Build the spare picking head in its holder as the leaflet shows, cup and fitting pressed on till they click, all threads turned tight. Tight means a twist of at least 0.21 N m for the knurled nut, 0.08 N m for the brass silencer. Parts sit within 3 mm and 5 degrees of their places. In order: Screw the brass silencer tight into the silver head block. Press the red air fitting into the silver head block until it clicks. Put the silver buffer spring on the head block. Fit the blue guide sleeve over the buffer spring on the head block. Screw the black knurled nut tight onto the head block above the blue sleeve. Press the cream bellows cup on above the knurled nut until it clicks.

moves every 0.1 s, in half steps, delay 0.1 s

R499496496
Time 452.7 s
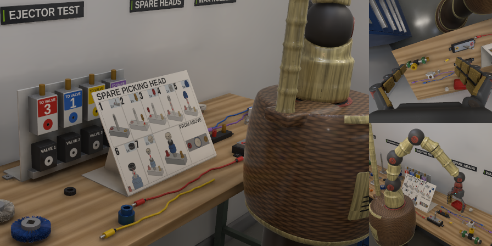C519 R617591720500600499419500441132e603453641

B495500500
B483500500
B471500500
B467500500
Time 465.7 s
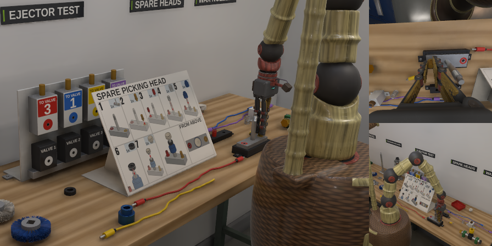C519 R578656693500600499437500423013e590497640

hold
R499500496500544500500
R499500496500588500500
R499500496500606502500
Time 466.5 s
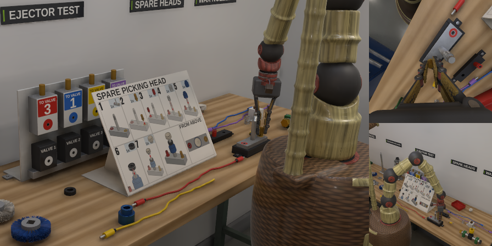C519 R578656693500600500401500512013e590497639

R497498496500608502500
R499498496500608502500
R499498496500608502500
R497498496500608502500
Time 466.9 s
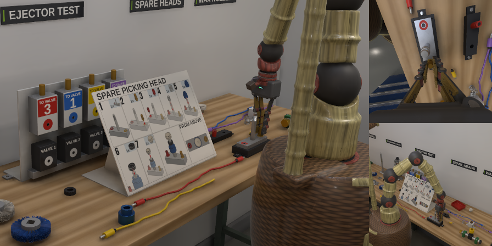C519 R578656693500600500440500580013e590497639

R497498496500608502500
R498498498500608502500
R500498498500606502500
R500498498500606502500
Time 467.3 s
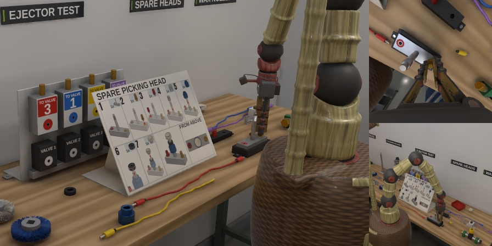C519 R578656693500600500515500599013e590497639

R500498498500608500500
R500498498500608500500
R500498498500600502500
R500498498500564502500
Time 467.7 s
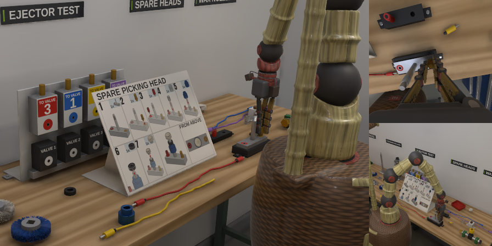C519 R578656693500600500581500559013e590497639

hold
hold
R500498498500500500500
hold
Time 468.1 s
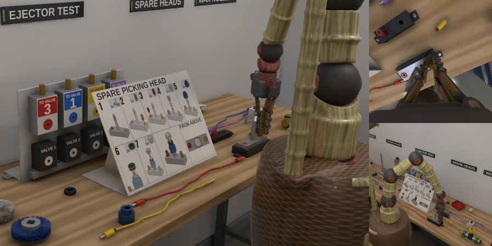C519 R578656693500600500590500543013e590497639

hold
R499498496500498500510
R499498496500494500500
R499498496500488500500
R499498496500476500500
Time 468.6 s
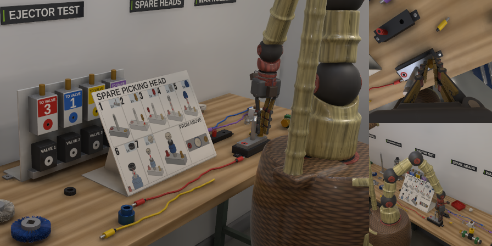C519 R578656693500600500589500545014e590497639

R502498498500442500500
R502498498500408500500
R502496498500392500500
R502496498502390500500
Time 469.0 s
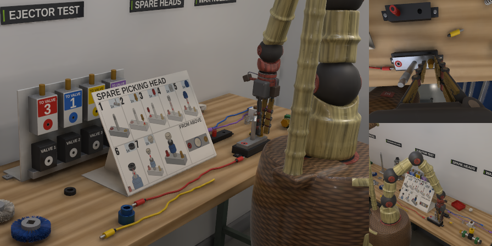C519 R578657693500600500557500582023e590498639

R502496498502390500500
R501498496500390500500
R502496498500388500500
R502496500500388500500
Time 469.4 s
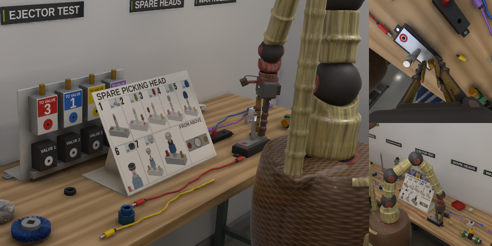C519 R578656693499600500468500595023e590498639

R500496500500390498500
R500498498500390498500
R500498498500390500500
R502496500500390500500
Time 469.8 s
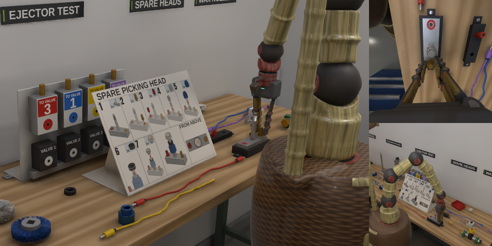C519 R578656693500600499409500542023e590498640

R502496500502388500500
R500496500502388500500
R500498498500390500500
R500496498500390500500
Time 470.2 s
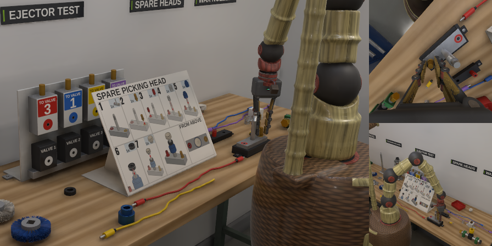C519 R578656693500600499408499462023e590498640

R500498498500390500500
R500496498502390500500
R500498498502388500500
R500496498500388498500
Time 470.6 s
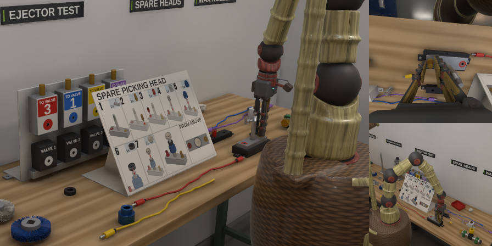C519 R578656693500600500456499410023e590498639

R500496498500390498500
R500496500500390500500
R502498498500390500500
R502498498502390500500
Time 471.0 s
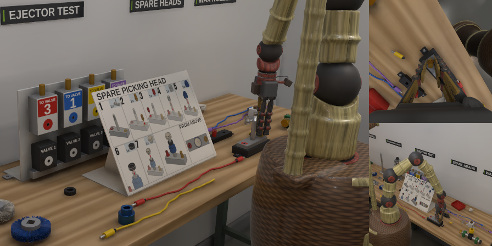C519 R578656693501600499536499407023e590498639

R499498496502390500500
R499496496500388500500
R500496498500388500500
R500496500500398500500
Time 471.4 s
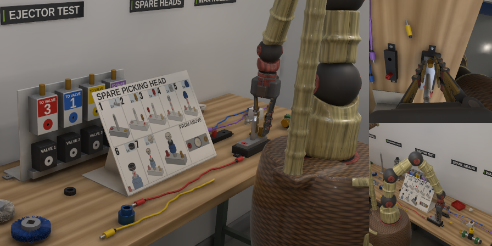C519 R578656693501600500593499463023e590498639

R502498498500436500500
R502498498500476500500
Re495496509
R500496498
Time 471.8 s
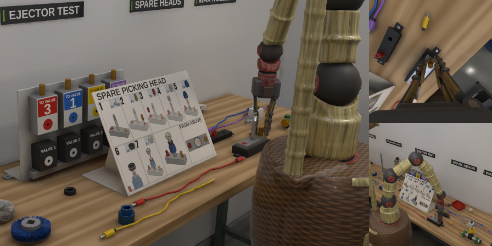C519 R578656693500600500600500501023e590498639

hold
R499498496500500500486
R501498496500502500500
R502496498500506500500
R500496498500512500500
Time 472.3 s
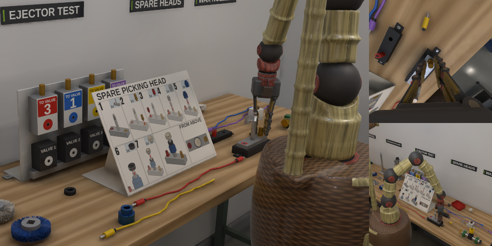C519 R578656693500600500600500500021e590498640

R500498498502524500500
R500498498500558500500
R500498498500592500500
R502498498500606500495
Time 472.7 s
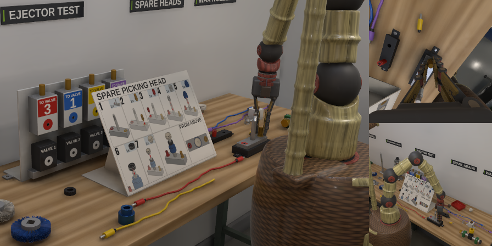C519 R578656693501600500595499468014e590498639

R502498498500610502500
R502498498500610502500
R502498498500610500500
R502498498500610500500
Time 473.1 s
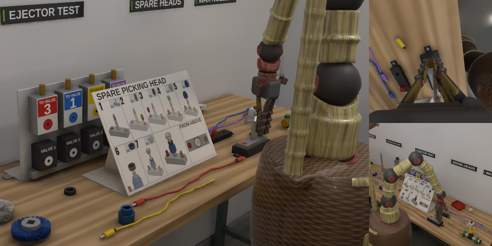C519 R578656693500600500543500410013e590498639

R502498498500612500500
R502498498500612500500
R500498498500610502500
R500498498500610502500
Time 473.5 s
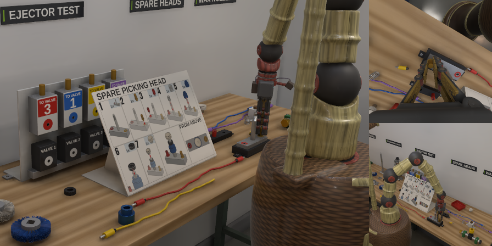C519 R578656693501600500462500407013e590498639

R499498496500610502500
R499498496500610502500
R499498496498612502500
R499498496498612502500
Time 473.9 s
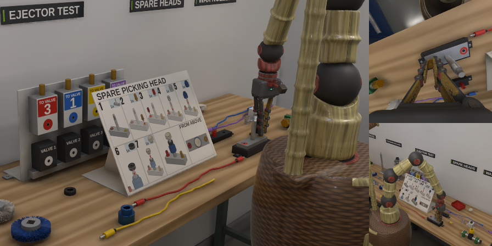C519 R578656693500600500407500464013e590498639

R499498496500610500500
R499498496500610500500
R499498496500610502500
R499498496500610502500
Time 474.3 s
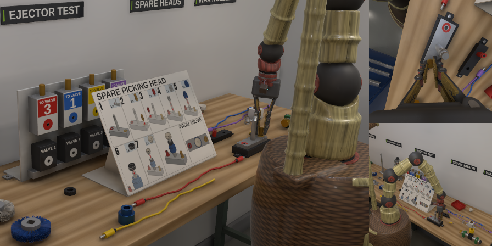C519 R578656693500600500410500544013e590498639

R499498496500612502500
R497498496500612502500
R497498496500610502500
R500498498500610502500
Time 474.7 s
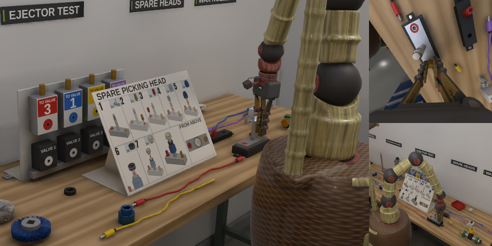C519 R578656693500600500471500596013e590498639

R500498498500610502500
R500498498500610502500
R500498498500610500500
R500498498500612500500
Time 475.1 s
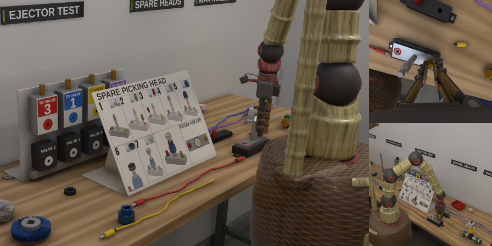C519 R578657693500600501540500591013e590498639

R500498498500604502500
R500498498500566502500
R500498498500524500500
hold
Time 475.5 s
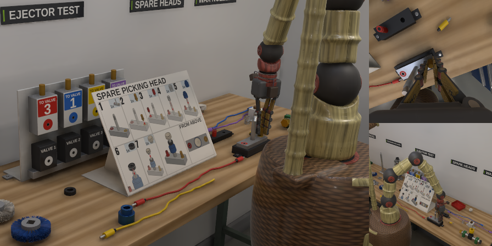C519 R578657693500600501589500545013e590498639

hold
R500498498500498500510
R500498498500494500500
R500498498500488500500
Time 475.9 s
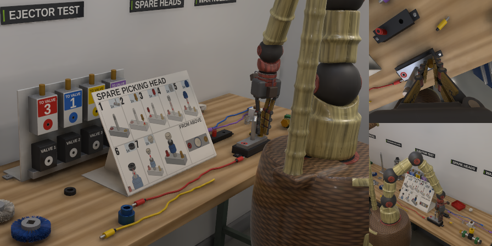C519 R578657693500600501590499544013e590498639

R500498498500476500500
R502498498500442500500
R502496498500408500500
R502496498500392500500
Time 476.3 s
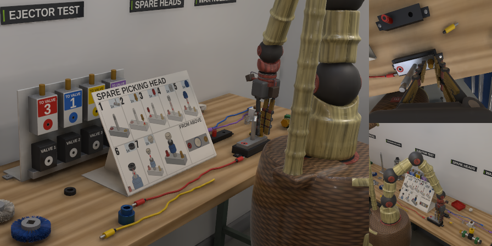C519 R578657693500600500571500570024e590498639

R502496498500390500500
R502496498500390500500
R502496498500390500500
R500498498502390500500
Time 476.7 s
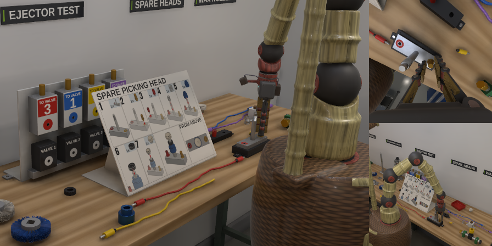C519 R578657693500600500488500599024e590498639

R500498498502388500500
R502496498500388500500
R502496498500390498500
R502498498500390498500
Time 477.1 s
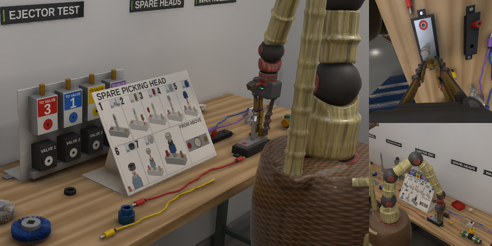C519 R578657693499600500419500559024e590498639

R500498498500390500500
R500496500500390500500
R502496500500388500500
R502498498500388500500
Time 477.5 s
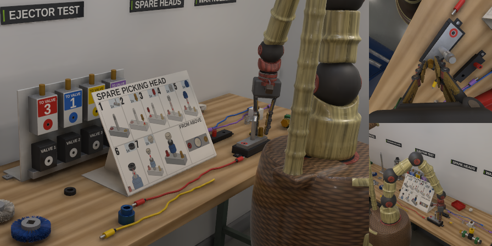C519 R578656693500600499402499480024e590498639

R500498498500390500500
R500498498502390500500
R500496498502390500500
R500496498500390498500
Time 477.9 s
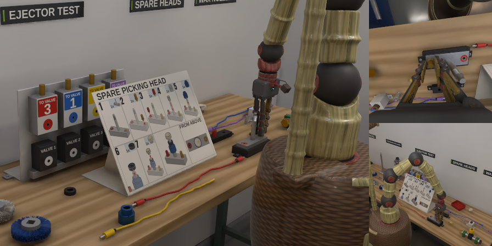C519 R578657693500600499447499415024e590498639

R500496498500390498500
R500498498500390500500
R500498498500388500500
R502498498502388500500
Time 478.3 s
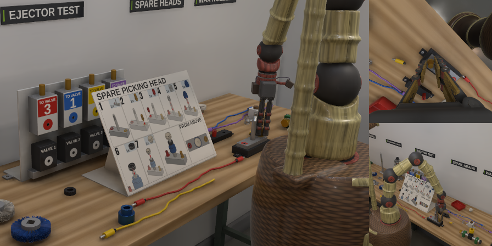C519 R578657693501600499516499401024e590498639

R499496496502390500500
R499496496500390500500
R500496498500390500500
R502498498500390500500
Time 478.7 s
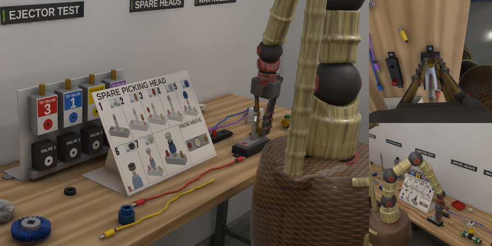C519 R578657693501600500583499445024e590498639

R502498498500396500500
R500498498500434500500
R500496498
hold
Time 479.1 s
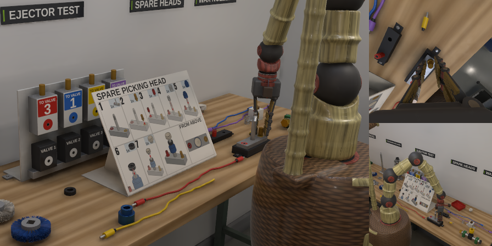C519 R578657693500600500600500501023e590498639

hold
R500498498502502500486
R500498498502506500500
R502496498500512500500
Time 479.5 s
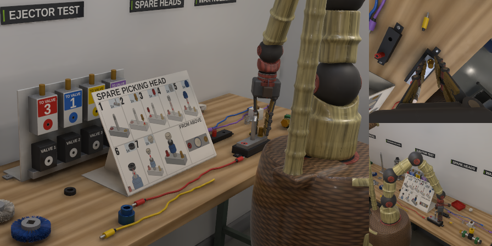C519 R578657693500600501600500500024e590498639

R502496498500524500500
R500498498500558500500
R500498498500592500500
R502496500500606500500
